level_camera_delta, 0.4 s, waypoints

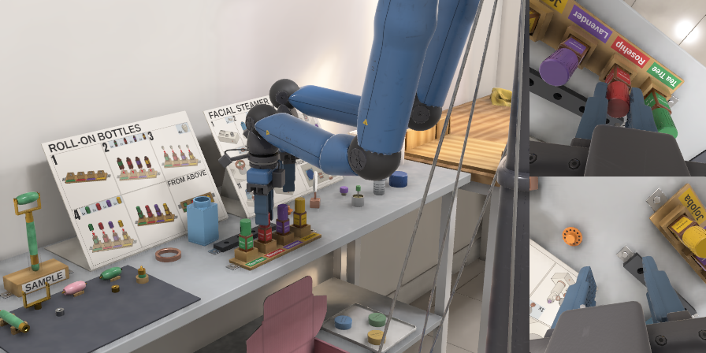R 43 571 1703, 0 100 0, 23 0 -97, 52. L -9 593 1527, 0 100 0, -32 0 -95, 24. Base. Camera 681, 0 31 95, 100 1 0

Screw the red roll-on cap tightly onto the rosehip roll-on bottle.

R500500500 L501500500500537500476 B500500500
